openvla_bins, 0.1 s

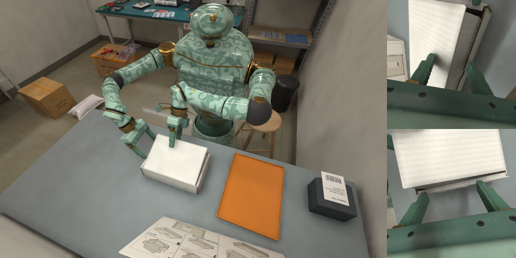R -193 80 800, 47 69 54, -35 71 -61, 87. L -78 54 785, -15 92 36, 32 -30 90, 59. Base. Camera 1534, -3 -66 -75

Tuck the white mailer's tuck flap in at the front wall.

128 128 128 128 128 128 203 129 127 133 141 131 124 152 128 128 128
